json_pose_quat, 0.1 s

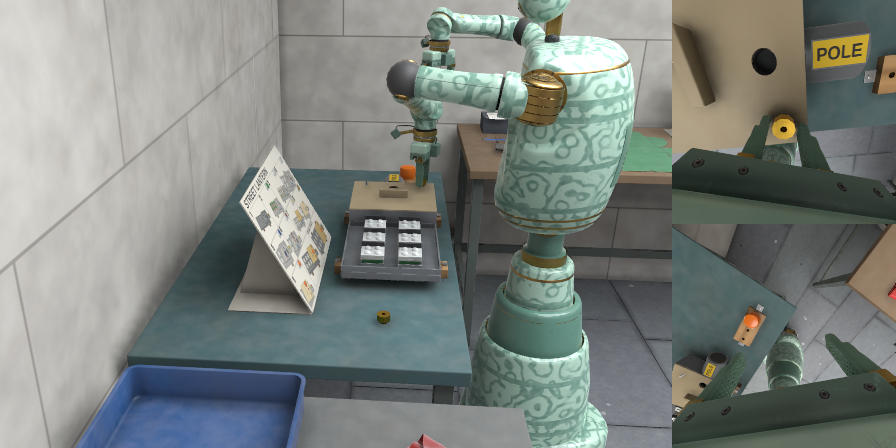R 419 -398 309, 1 0 -100, -50 -87 -1, 110. L 366 -10 117, 1 0 -100, -8 -100 -1, 38. Base. Camera -67 1894 792, 32 -86 -39, -94 -35 0
{"right": {"position": [0.419, -0.398, 0.309], "rotation": [0.003, -0.966, 0.259, -0.004], "gripper": 0.110}, "left": {"position": [0.366, -0.010, 0.117], "rotation": [0.002, -0.999, 0.039, -0.005], "gripper": 0.038}, "base": [0.000, 0.000, 0.000]}

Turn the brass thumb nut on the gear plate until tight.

{"left": {"rotation": [-0.001, -0.989, -0.145, -0.004]}}
